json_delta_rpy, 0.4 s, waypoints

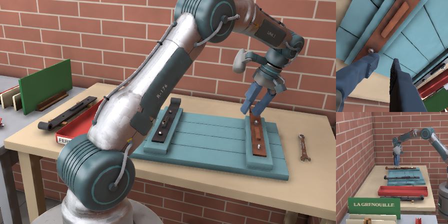R 563 -278 99, -1 36 -93, -47 82 32, 30. Base. Camera -460 -280 518, 88 23 -41, 27 -96 4

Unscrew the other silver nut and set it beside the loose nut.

{"arm": {"position": {"x": 17.0, "y": -37.3, "z": -11.3}, "rotation": {"roll": 3.2, "pitch": 11.1, "yaw": -22.5}}, "base": {"forward": 0.0, "left": -0.4, "turn_left": 0.0}}
